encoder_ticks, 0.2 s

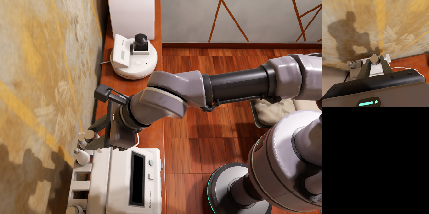R joints -50 34 63 -18 48 -6, 498 538 1332, 47 47 -75, 72 -70 1, 34. Torso joints 268. Camera 240 587 1878, 32 -37 -87, -72 -69 3
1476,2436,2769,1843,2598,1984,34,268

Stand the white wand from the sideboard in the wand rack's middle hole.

1442,2522,2648,1805,2641,2019,0,268
